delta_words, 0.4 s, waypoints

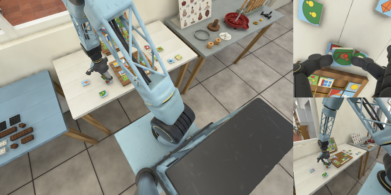R -307 751 563, -3 100 5, -75 -6 66, 39, tips 0 -33 158, 30 111 168, 0 30 160, -30 110 168. Camera 804, 0 89 46, 100 0 0

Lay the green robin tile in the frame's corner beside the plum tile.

R right 67 away 72 tipaway 1 ccw 20 close 15t500502499i500502499m500498499r500502499
